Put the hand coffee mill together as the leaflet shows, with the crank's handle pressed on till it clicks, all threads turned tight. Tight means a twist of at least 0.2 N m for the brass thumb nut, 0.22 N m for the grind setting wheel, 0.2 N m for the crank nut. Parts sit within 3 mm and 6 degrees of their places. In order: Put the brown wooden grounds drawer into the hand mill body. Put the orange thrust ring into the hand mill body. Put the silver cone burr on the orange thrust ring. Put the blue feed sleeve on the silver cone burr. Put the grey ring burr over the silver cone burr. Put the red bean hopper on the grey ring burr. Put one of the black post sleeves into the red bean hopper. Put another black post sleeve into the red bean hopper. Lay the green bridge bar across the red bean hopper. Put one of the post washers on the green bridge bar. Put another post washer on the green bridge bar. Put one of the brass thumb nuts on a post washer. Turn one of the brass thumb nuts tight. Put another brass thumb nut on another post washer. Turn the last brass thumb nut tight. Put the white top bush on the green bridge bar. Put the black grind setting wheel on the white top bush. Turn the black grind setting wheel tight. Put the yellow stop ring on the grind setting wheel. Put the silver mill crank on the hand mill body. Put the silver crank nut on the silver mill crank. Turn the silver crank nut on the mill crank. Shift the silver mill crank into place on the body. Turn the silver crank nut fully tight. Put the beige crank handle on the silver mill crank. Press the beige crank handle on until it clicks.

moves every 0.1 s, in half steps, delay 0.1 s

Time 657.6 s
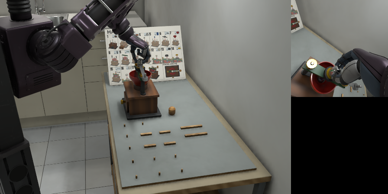C527 R493600533500600500600500502019t514522605i520555605m505554605r492534548l482534544e490518481

hold
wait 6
R498498501500504500500t502512497i499495498m500495498r500501500l500501500
R500496503500498500500t501503500i500499500m500499500r500501500l500501500e490490502
R500496503500460500500t500498500i500502500m500502500r500499500l500499500e503486473
R498498501500412500500t500497500i500504500m500504500r500499500l500499500e536504433
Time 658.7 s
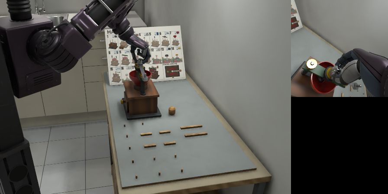C527 R493600533500600500600500501021t514521605i520555605m505554605r492535548l482534544e490518481

R496500501498382501500t500496499i500506500m500506499r500499501l500499501e578550395
R497502500500376500500m500506500r500500502e591586376
R500502500501374502500r500501504l501500504e579596375
R499500498501376502500t499500500r500500504
R496498501500386500500r500499503l500500502
